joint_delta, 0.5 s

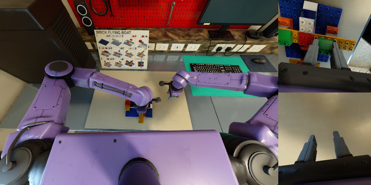R joints 105 61 52 125 60 78 -44, 389 -227 79, 0 0 -100, 100 -6 0, 40. L joints 86 16 75 121 -74 -93 -139, 288 -20 93, 0 0 -100, -100 6 0, 30. Torso joints 838. Base. Head -1 63. Camera 113 -2 683, 45 -1 -89, -2 -100 0

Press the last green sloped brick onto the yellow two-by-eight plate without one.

R500500500499501500499500 L483494486488474512495470 E500499
